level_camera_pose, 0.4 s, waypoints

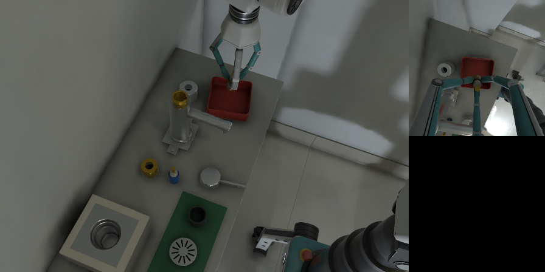R 99 736 593, 0 100 0, 84 0 -54, 19, tips 0 -16 198, 14 8 199, -13 8 199. Base. Camera 840, 3 86 50, 100 -4 0
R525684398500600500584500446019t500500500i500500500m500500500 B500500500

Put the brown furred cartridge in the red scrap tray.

R525688399500600500583500445004t500515495i478487490m521489491
